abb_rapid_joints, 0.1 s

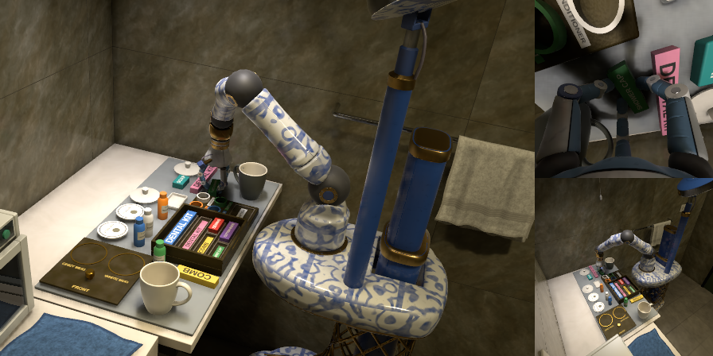R joints -9 45 -51 109 47 49 -20, 446 -220 854, 0 0 -100, 69 -73 1, 31, tips 0 -23 145, 23 14 146, -19 8 144. Torso joints 516. Base. Camera -69 1313 1798, 19 -85 -48, -95 -28 11
MoveAbsJ [-8.8,45.2,-50.9,108.8,46.6,49.1,-20.1], vmax, fine, tool0;
g_MoveTo 31.2;
Set_thumb [0.0,-23.5,144.6];
Set_index [23.5,13.6,145.7];
Set_middle [-18.8,7.5,144.2];
Set_torso [516.0];
Set_base [0.0,0.0,0.0];

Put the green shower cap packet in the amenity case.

MoveAbsJ [-11.2,41.5,-53.7,108.6,42.5,52.0,-18.5], vmax, fine, tool0;
g_MoveTo 16.7;
Set_thumb [0.0,-20.5,143.6];
Set_index [12.6,7.5,141.6];
Set_middle [-12.9,8.6,142.7];
Set_base [-0.1,0.0,0.0];
